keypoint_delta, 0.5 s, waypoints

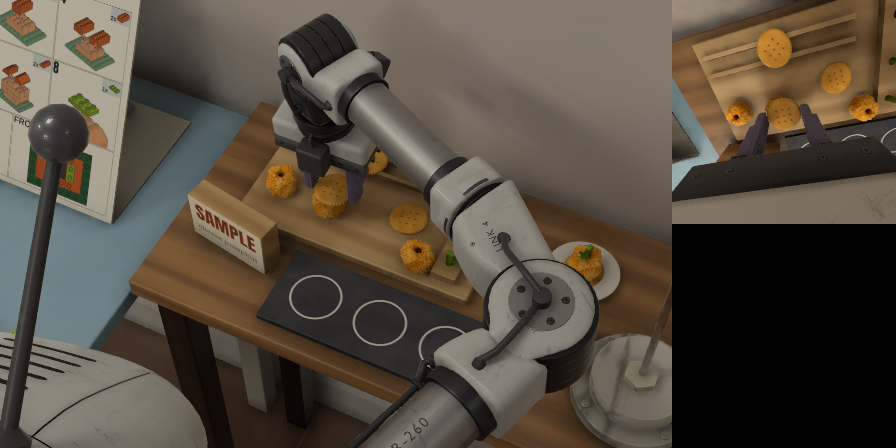R -30 997 829, 4 100 9, 89 1 -45, 45. Camera 1840, -2 79 61, 100 3 0

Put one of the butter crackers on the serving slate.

R493514408504500497496500501
